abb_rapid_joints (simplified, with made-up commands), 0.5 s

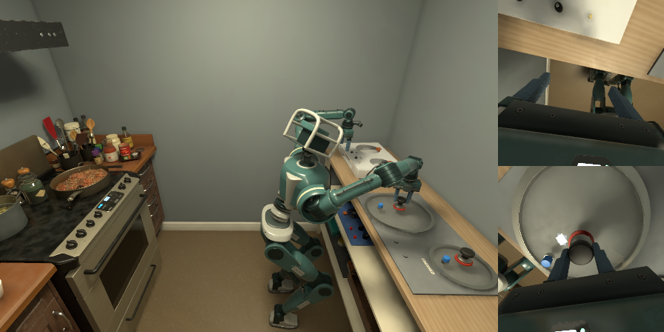R joints 132 13 -130 80 -43 76 155, 499 -77 90, 0 1 -100, 95 -32 0, 42. L joints 2 122 22 106 128 -100 26, 333 374 191, 0 0 -100, 0 -100 0, 110. Torso joints 265. Base. Camera -205 -1144 857, -5 88 -47, 100 4 -2
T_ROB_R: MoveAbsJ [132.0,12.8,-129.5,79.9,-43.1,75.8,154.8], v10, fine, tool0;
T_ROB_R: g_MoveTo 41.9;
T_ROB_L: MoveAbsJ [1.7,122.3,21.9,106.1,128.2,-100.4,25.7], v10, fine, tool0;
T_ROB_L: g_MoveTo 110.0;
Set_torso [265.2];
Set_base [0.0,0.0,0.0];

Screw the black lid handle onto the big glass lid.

T_ROB_R: MoveAbsJ [131.2,13.5,-128.4,80.1,-44.5,76.1,149.0], v10, fine, tool0;
T_ROB_R: g_MoveTo 52.9;
T_ROB_L: MoveAbsJ [1.7,122.3,21.9,106.1,128.2,-100.5,25.7], v10, fine, tool0;
Set_base [0.0,-0.1,0.0];
